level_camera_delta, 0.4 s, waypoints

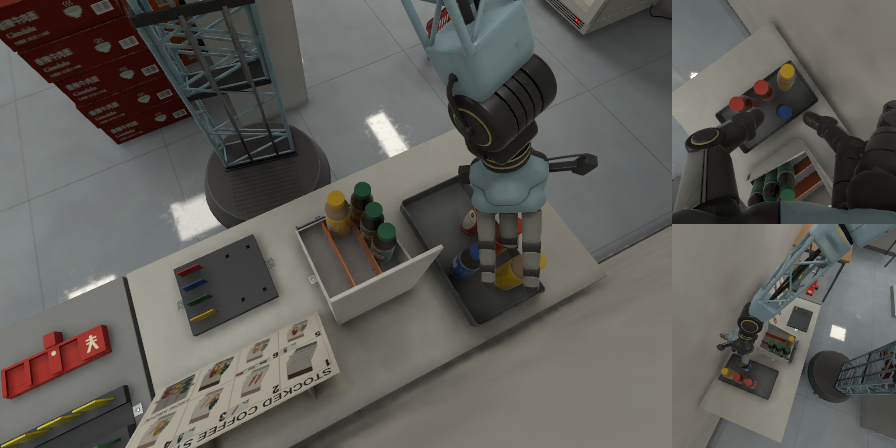R 282 560 239, 41 90 -11, -23 -1 -97, 52, tips 0 -38 175, 30 125 157, 0 37 178, -30 124 158. Base. Camera 902, -4 93 38, 100 4 0

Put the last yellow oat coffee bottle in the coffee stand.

R590540470499516502501t500500500i500499500m500500500r500502498 B500500500
